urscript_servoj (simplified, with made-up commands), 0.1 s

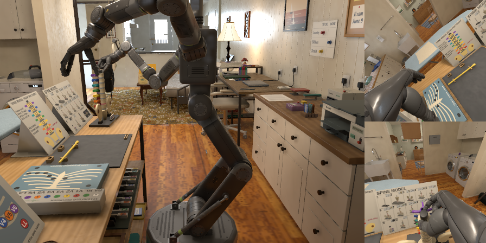R joints 38 24 20 91 35 -88 27, 549 -390 1097, 33 55 -77, 88 -47 4, 14, tips 15 28 124, 16 68 125, 7 45 63, -10 43 56, -22 41 51. L joints -17 123 20 115 92 -50 44, 418 347 1168, 0 4 -100, -100 0 0, 96, tips 15 12 123, 21 -106 124, 4 -106 125, -13 -107 122, -28 -104 102. Torso joints 366. Base. Camera 15 1517 1297, 1 -96 -27, -100 -1 -2
right: servoj([0.6643, 0.4103, 0.3481, 1.5954, 0.6189, -1.5427, 0.4770])
right: rq_move(217)
right: set_thumb([0.015, 0.028, 0.124])
right: set_index([0.016, 0.068, 0.125])
right: set_middle([0.007, 0.045, 0.063])
right: set_ring([-0.010, 0.043, 0.056])
right: set_little([-0.022, 0.041, 0.051])
left: servoj([-0.3050, 2.1380, 0.3424, 2.0044, 1.5998, -0.8669, 0.7639])
left: rq_move(0)
left: set_thumb([0.015, 0.012, 0.123])
left: set_index([0.021, -0.106, 0.124])
left: set_middle([0.004, -0.106, 0.125])
left: set_ring([-0.013, -0.107, 0.122])
left: set_little([-0.028, -0.104, 0.102])
set_torso([0.366])
set_base([0.000, 0.000, 0.0000])

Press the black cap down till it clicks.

right: rq_move(211)
right: set_thumb([0.015, 0.024, 0.124])
right: set_middle([0.007, 0.044, 0.069])
right: set_ring([-0.010, 0.041, 0.062])
right: set_little([-0.021, 0.040, 0.054])
left: servoj([-0.3037, 2.1378, 0.3420, 2.0042, 1.5996, -0.8676, 0.7640])
set_base([0.000, 0.000, 0.0002])
